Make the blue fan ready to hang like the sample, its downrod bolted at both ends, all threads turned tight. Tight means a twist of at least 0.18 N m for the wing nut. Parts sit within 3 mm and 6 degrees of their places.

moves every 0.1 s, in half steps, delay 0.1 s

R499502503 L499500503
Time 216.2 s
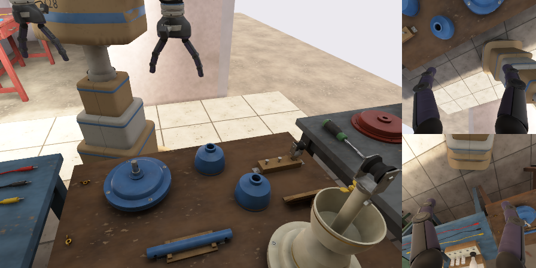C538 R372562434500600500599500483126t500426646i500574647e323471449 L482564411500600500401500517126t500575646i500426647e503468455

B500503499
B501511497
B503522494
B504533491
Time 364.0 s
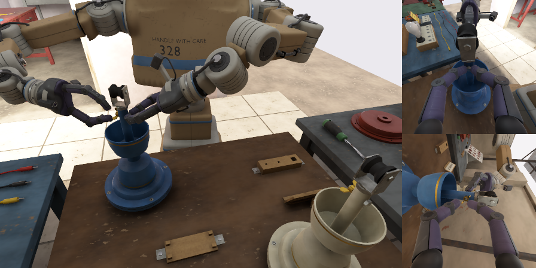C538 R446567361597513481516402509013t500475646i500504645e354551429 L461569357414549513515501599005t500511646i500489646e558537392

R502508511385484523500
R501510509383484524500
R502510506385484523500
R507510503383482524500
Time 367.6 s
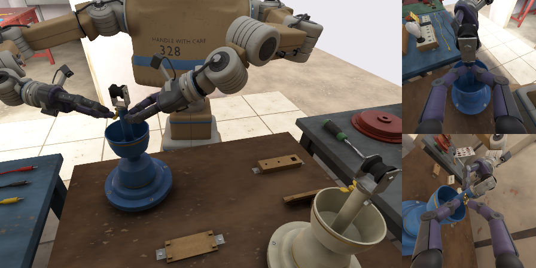C538 R445568359597514481502415447013t500475646i500504645e355552428 L461569357414549513515501599004t500511646i500490646e558537392

R503500512385484523500
R503502512387484524500
R502504511386484522500
R502506511385484523500
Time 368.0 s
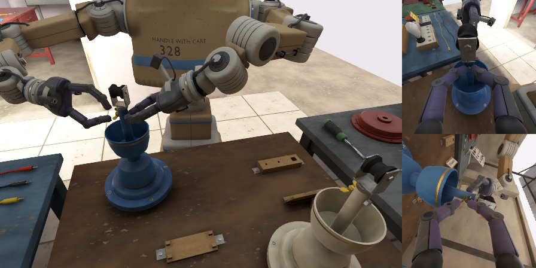C538 R446567361597514481519407531012t500475646i500504645e354551429 L461569357414549513515501599004t500511646i500490646e558537392

R501508509383484524500
R503510508383482524500e499490498
R508512505385482523500e501490494
R512510500391484522500
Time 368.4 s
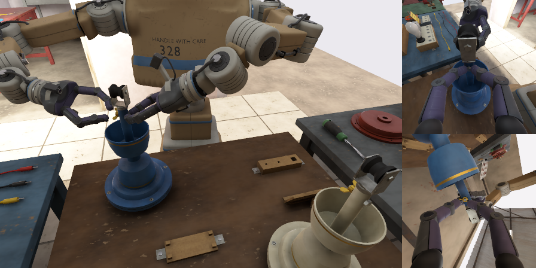C538 R446569363597514481523467592012t500475646i500504645e353549430 L461569357414549513515501599004t500511646i500490646e558537392

R518506498435490513500
R521502499483498503500
R514498500542508492500
R507494500590514481500
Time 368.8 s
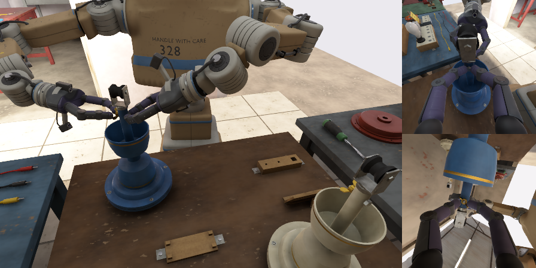C538 R449570362597514481516517597012t500475646i500504645e354549428 L461569357414549513515501599004t500511646i500490646e558537392

R503492498611516477500
R502492496614516478500i500500499
R502492496617516479500
R500494496615516477500i500500498
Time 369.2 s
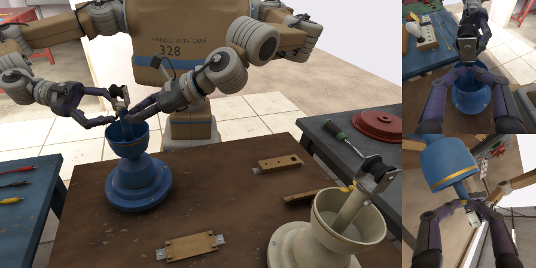C538 R450568361597514481524444580013t500475646i500504645e355551428 L461569357414549513515501599004t500511646i500489646e558537392

R500496493615516477500e505504492
R500498493615516477500t500501500
R500500493615518477500i500499500
R498504494614518478500
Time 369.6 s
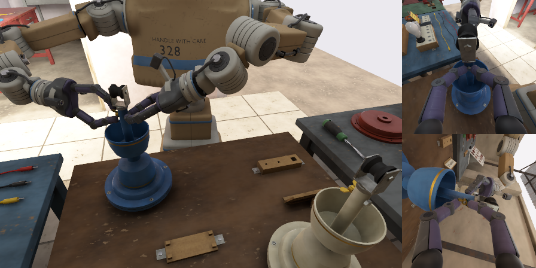C538 R450567360597514481515401506013t500475646i500505643e356552426 L461569357414549513515501599004t500511646i500489646e558537392

R497506492615516477500e505506492
R498506494617516476500
R500508496618516477500
R499510498614516478500
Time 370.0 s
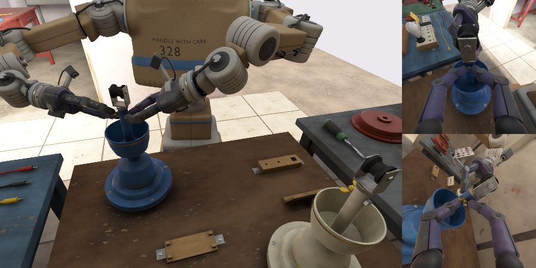C538 R449568358597513481495431428013t500475646i500505644e357554425 L461569357414549513515501599004t500511646i500489646e558537392

R499510498615518477500
R498510501608516479500
R498508504565510487500
R495502503517502497500
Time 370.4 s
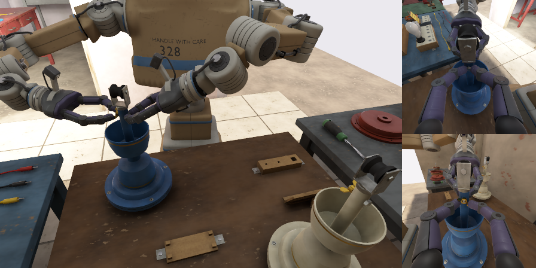C538 R449570357597513481480500402014t500475646i500505644e358558425 L461569357414549513515501599004t500511646i500489646e558537392

R490496504456494509500
R487492506410488519500e490476506
R486490509386484522500t500499500i500499501e490474506
R489492509385482523500t500499500i500500501e493482507
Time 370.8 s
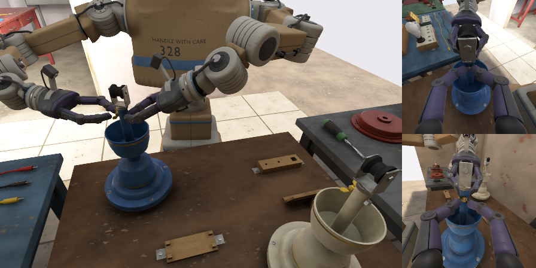C538 R447569358597514480482485403012t500475646i500504644e356556427 L461569357414549513515501599004t500511646i500489646e558537392

R495494508385482523500e494484506
R501494509386484522500
R504496510383484521500
R503500512385484523500
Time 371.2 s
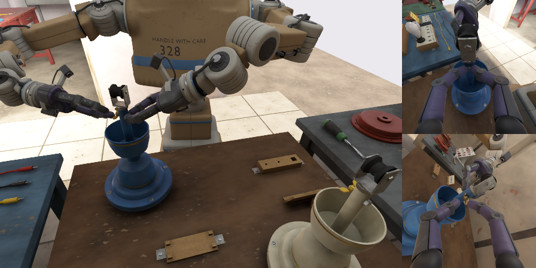C538 R445567359597514481502415447013t500475646i500504645e355553428 L461569357414549513515501599004t500511646i500489646e558537392

R503500512385484523500
R503502512383482524500
R503504512385482523500
R502506511385484523500
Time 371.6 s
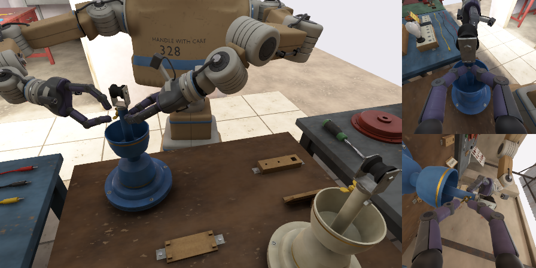C538 R445567361597514481518404521013t500475646i500504645e354551429 L461569357414549513515501599004t500511646i500489646e558537392

R501508509386484522500e497488502
R502510506386484522500
R507510503385484523500
R513510501391484522500
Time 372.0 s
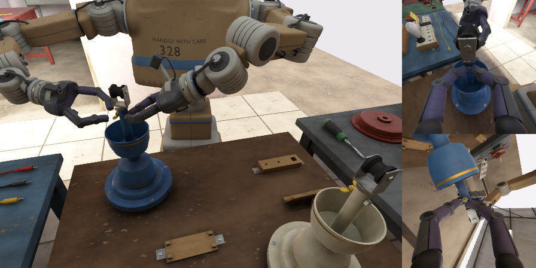C538 R446569363597514481523467592013t500475646i500504645e353549430 L461569357414549513515501599004t500511646i500489646e558537392

R519508500430490513500
R521504499483498503500
R514498500545506493500
R507492500591514483500
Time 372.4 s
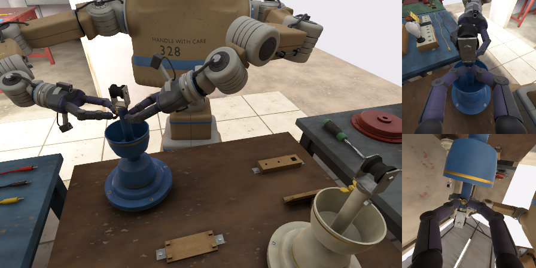C538 R449570362597514481517518597013t500475646i500504645e354550428 L461569357414549513515501599004t500511646i500489646e558537392

R503492498609516478500
R501492497615516477500t500501500
R501492497614516478500t500502500i500500499e503498493 Lt500489495i500517492
R501494494614516478500e503498493
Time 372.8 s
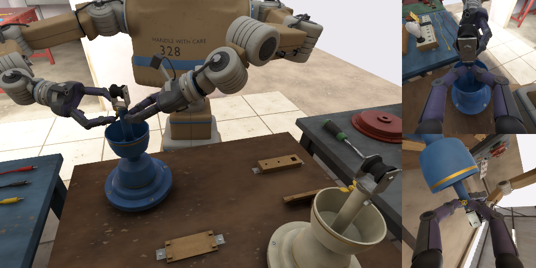C538 R450569362597514481523454585014t500474646i500505645e355552428 L461569357414549513515501599004t500511646i500489646e558537392

R500496493615516477500t500503499i500499498 L499502503
R499500491615516477500i500498499
R499500491617518479500
R500502493615516477500
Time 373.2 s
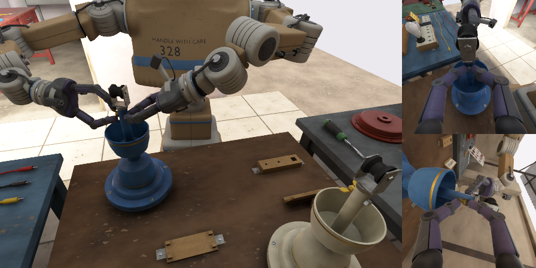C538 R450567359597514481515401506013t500476646i500505644e356552426 L461569357414549513515501599005t500511646i500489646e558537392

R498504494614516478500
R498508494615516477500
R500510496615518477500e504506495
R498510497615518477500
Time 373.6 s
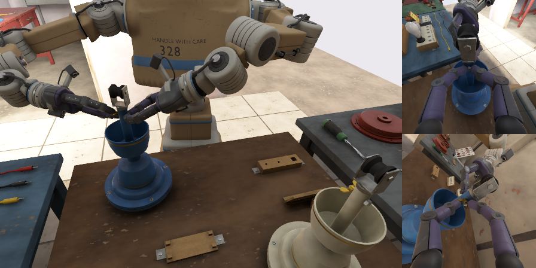C538 R449568358597514481496431428012t500476646i500505644e357555425 L461569357414549513515501599005t500511646i500489646e558537392

R497510499618518477500
R499510503609516478500
R501506502568510488500
R501504502526504496500
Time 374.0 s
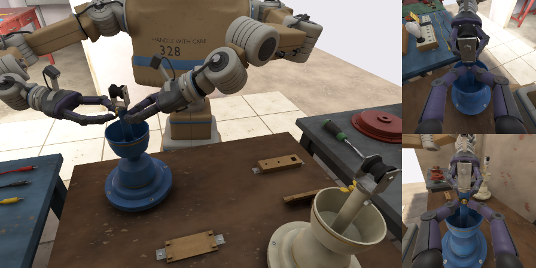C538 R449570357597514480479509403012t500476646i500505644e358558426 L461569357414549513515501599005t500511646i500489646e558537392

hold
hold
R492496503451492509500t500498501i500500501
R483492506403486519500i500499501
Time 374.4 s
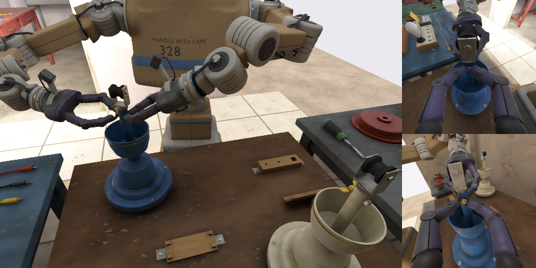C538 R449570357597514480478520405012t500476646i500505644e358558426 L461569357414549513515501599005t500510646i500489646e558537392

R482490509386484522500t500497501
R489490509387482524500t500499500
R496492509383482524500t500501500e494478502
R501494509385482523500i500500499e494482506
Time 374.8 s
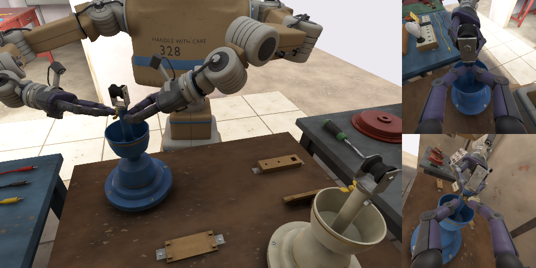C538 R445568358597514481491445417014t500474647i500504645e356555427 L461569357414549513515501599004t500510646i500489646e558537392

R502496511386484522500e495486503
R505500511385484523500e494488506
R503500512385484523500e495486503
R503502512385482523500
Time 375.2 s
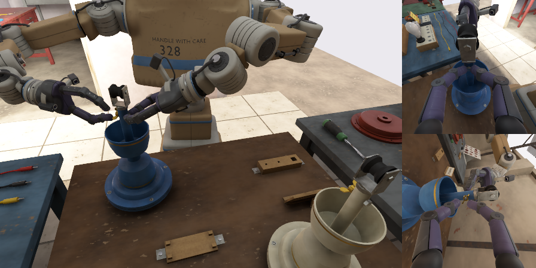C538 R445567360597514481512401488012t500475647i500504644e354551429 L461569357414549513515501599004t500510646i500489646e558537392

R502504511386482522500
R502508511382484523500
R501508509382484523500
R503510508385484523500
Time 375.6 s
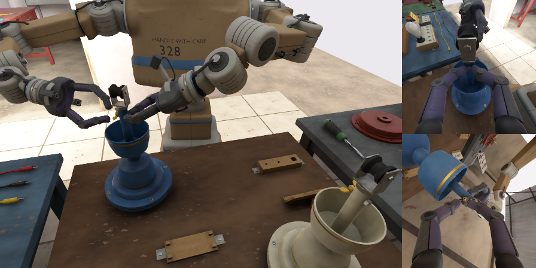C538 R446568362597514481523431568012t500475647i500504644e354550430 L461569357414549513515501599004t500510646i500489646e558537392

R507510503386484522500
R510512501393484522500
R518508498431490515500
R521502499
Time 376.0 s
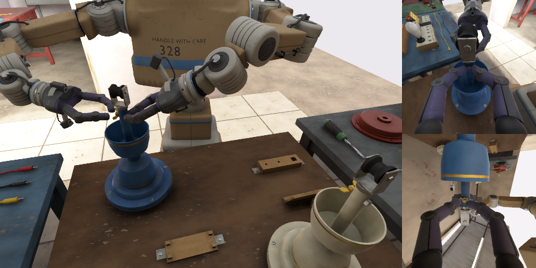C538 R447570362597514481518508598012t500475647i500504644e354550430 L461569357414549513515501599004t500510646i500489646e558537392

R517500501502502499500
R513500501518504495500
R507496500550506490500
R504494500579510486500
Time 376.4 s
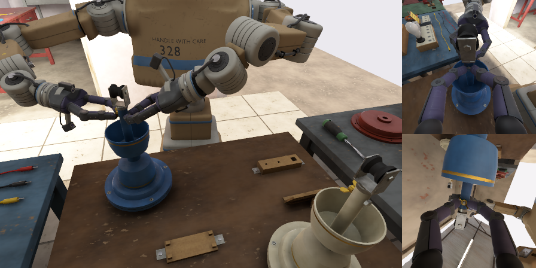C538 R450570362597514480518513598012t500475647i500504644e355551428 L461569357414549513515501599004t500510646i500489646e558537392

R502494499591514483500e501496497
R502492499593514482500
R501492497594514481500t500500499i500500501
R500494496593512482500t500500498
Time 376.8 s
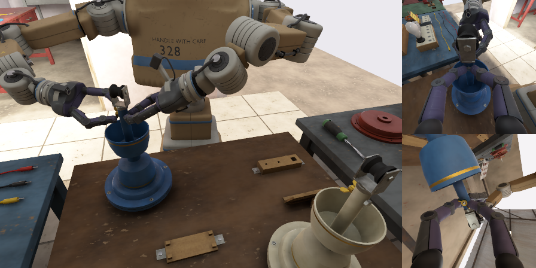C538 R451568361597514480524451584013t500475647i500504644e355551427 L461569357414549513515501599004t500510646i500489646e558537392

R500496496587512481500t500501498
R502498496581512482500t500502498i500499500
R502498496578510484500t500503499 L500500504500500500500
R501500494578510484500t500504500i500499499
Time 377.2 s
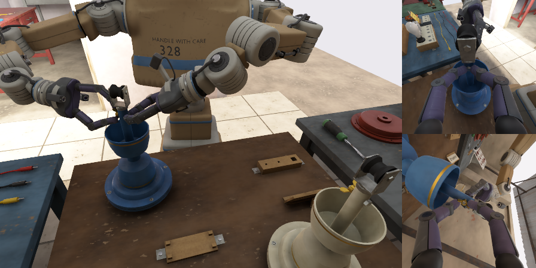C538 R450567360597513481520411541014t500474645i500504645e356553427 L461569357414549513515501599005t500510646i500489646e558537392

R501502494578510484500t500505501i500500499e503498493
R501502494576510485500t500506502
R501502494576510485500i500500499
R501502494576510485500
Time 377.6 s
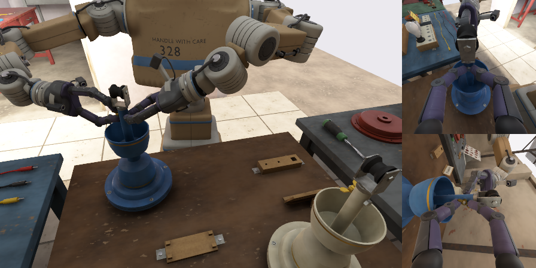C538 R450567359597513481509403478013t500476646i500505644e356553426 L461569357414549513515500599005t500510646i500489646e558537392

R504502495577506487500t500504499i500497499
R504504495574502489500t500502497i500496499
R503502498546502495500t500498497i500495499
R503502501516500499500
